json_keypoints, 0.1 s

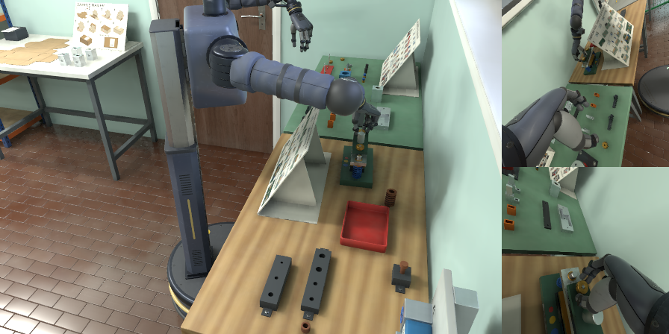R 538 -94 932, 0 -1 -100, 91 42 -1, 28, tips 14 25 124, 24 68 125, 6 67 125, -10 40 63, -21 39 57. L 417 399 1093, 0 0 -100, -33 94 0, 57, tips 15 -11 124, 24 -82 125, 6 -83 126, -10 -40 66, -21 -40 59. Base. Camera -6 -1329 1672, 9 82 -56, 99 -13 -4
{"right": {"points": [538.9, -92.7, 1052.2, 516.7, -103.6, 932.4, 560.2, -83.8, 932.1], "thumb": [14.2, 24.9, 124.5], "index": [24.2, 68.1, 125.4], "middle": [6.1, 67.3, 124.8], "ring": [-9.9, 39.9, 63.5], "little": [-21.1, 38.6, 57.1]}, "left": {"points": [417.2, 398.8, 1213.5, 404.7, 434.8, 1093.4, 430.0, 362.5, 1093.5], "thumb": [15.3, -10.8, 124.5], "index": [23.7, -82.2, 125.3], "middle": [6.3, -82.6, 125.5], "ring": [-9.7, -40.1, 65.8], "little": [-21.1, -39.6, 59.2]}, "base": [0.0, 0.0, 0.000]}

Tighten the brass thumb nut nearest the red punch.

{"right": {"points": [539.7, -93.8, 1052.6, 521.3, -109.0, 932.6, 557.6, -77.8, 932.7], "thumb": [13.6, 24.9, 124.3], "index": [24.2, 68.2, 125.3], "middle": [6.1, 67.8, 124.7], "ring": [-9.9, 39.9, 64.9], "little": [-20.7, 38.7, 57.9]}, "left": {"points": [417.2, 399.0, 1213.5, 404.8, 434.9, 1093.5, 430.0, 362.8, 1093.6], "thumb": [15.3, -11.1, 124.5], "index": [23.7, -82.4, 125.3], "middle": [6.2, -82.9, 125.5], "ring": [-9.8, -40.2, 65.4], "little": [-20.9, -39.6, 59.3]}}
